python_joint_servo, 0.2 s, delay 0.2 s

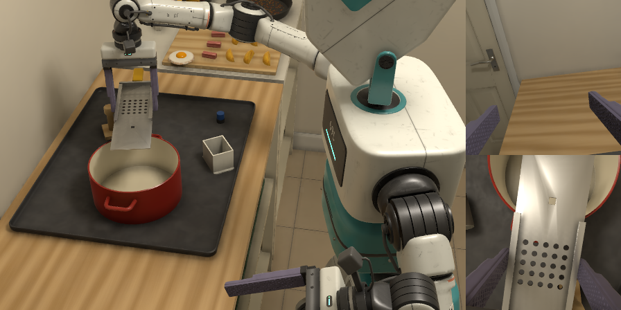R joints 95 46 -80 58 -89 102 -77, 570 -381 165, 0 10 -99, 100 0 0, 94. L joints -10 42 72 144 -95 88 2, 369 408 308, 93 -15 -33, -16 -99 -2, 128. Torso joints 365. Base. Camera 392 948 1054, -4 -78 -62, -100 6 0
right.servo_j([1.658, 0.797, -1.391, 1.012, -1.545, 1.782, -1.338])
right.gripper.move(0.094)
left.servo_j([-0.168, 0.728, 1.256, 2.509, -1.661, 1.537, 0.042])
left.gripper.move(0.128)
torso.move(0.365)
base.move(0.000, 0.000, 0.000)

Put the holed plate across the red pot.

right.servo_j([1.647, 0.719, -1.387, 1.043, -1.529, 1.806, -1.624])
right.gripper.move(0.084)
left.servo_j([-0.168, 0.727, 1.257, 2.509, -1.660, 1.537, 0.040])
